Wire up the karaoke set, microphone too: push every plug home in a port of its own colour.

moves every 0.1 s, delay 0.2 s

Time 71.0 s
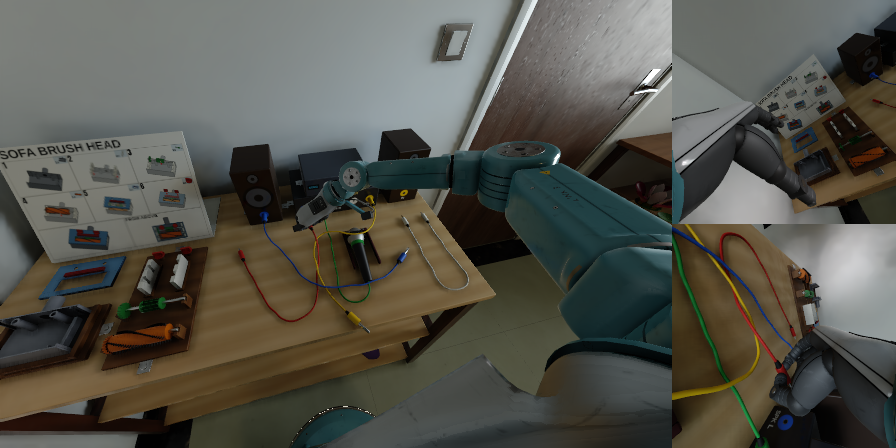C547 R482619362477588541413500451002t518534606i518557608m506545563e571554326 L380530270501600500539500408096t515512623i521394624m504394625e370534201 E477547

R538513530499513500500e515505494
R528516526499510500500
R517514519499506499500
R507510512500503499500
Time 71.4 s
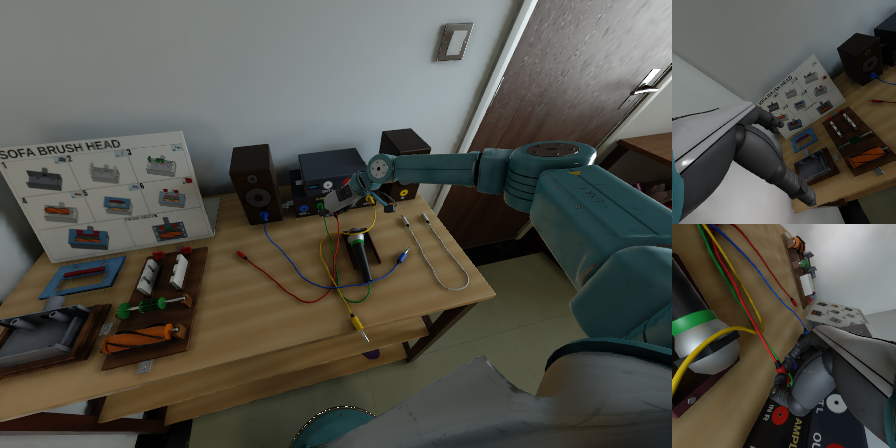C547 R499622375486590542405499469002t518534606i518557608m506545563e580553324 L380530270501600500539500408096t515512623i521394624m504394625e370534201 E477547

R501505506
hold
hold
hold
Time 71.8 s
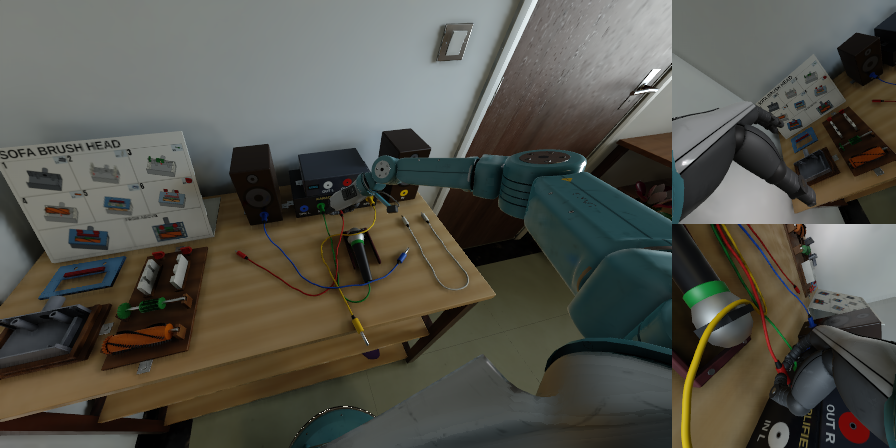C547 R503625379488590542404500473002t518534606i518557608m506545563e580556323 L380530270501600500539500408096t515512623i521394624m504394625e370534201 E477547

R500501503
R500501506
R499501506
R499500505
R499500504
